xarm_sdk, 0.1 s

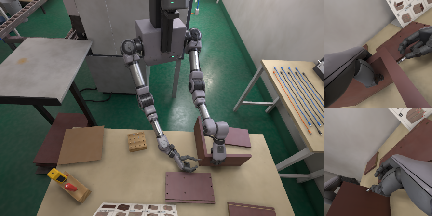R 723 -14 846, 34 94 0, 91 -33 -26, 24, tips 15 27 124, 22 67 125, 5 66 125, -11 40 66, -27 38 59. L 738 91 870, 0 1 -100, -94 35 0, 11, tips 15 -33 123, 22 -59 125, 5 -60 125, -12 -60 121, -31 -61 108. Base. Camera 966 -356 1855, -56 23 -79, 34 94 3
right.set_servo_cartesian([722.6, -13.9, 846.3, -89.6, -75.2, -20.1])
right.set_gripper_position(214)
right.move_thumb(14.9, 27.3, 124.2)
right.move_index(22.2, 66.7, 125.4)
right.move_middle(5.0, 66.3, 125.1)
right.move_ring(-11.3, 40.0, 65.8)
right.move_little(-27.1, 37.8, 59.4)
left.set_servo_cartesian([738.3, 90.6, 869.6, 179.9, 0.3, -110.5])
left.set_gripper_position(98)
left.move_thumb(15.0, -33.3, 123.4)
left.move_index(21.5, -59.2, 124.9)
left.move_middle(5.0, -59.5, 124.7)
left.move_ring(-11.9, -59.7, 121.3)
left.move_little(-30.9, -60.7, 108.3)
base.move(0.0, 0.0, 0.0)

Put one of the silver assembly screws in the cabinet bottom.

right.set_servo_cartesian([719.4, -19.9, 844.8, -89.6, -75.2, -20.1])
right.move_thumb(14.5, 27.3, 124.7)
right.move_index(22.0, 66.6, 125.4)
right.move_middle(5.0, 66.9, 125.4)
right.move_ring(-11.6, 39.9, 65.8)
right.move_little(-26.7, 37.9, 59.4)
left.set_servo_cartesian([738.1, 89.5, 869.6, 179.9, 0.3, -110.3])
left.set_gripper_position(0)
left.move_thumb(25.1, -83.5, 88.4)
left.move_index(18.5, -28.5, 107.2)
left.move_middle(5.0, -41.7, 114.9)
left.move_ring(-11.0, -52.5, 118.5)
left.move_little(-31.9, -60.4, 108.3)
base.move(0.0, 0.1, 0.0)
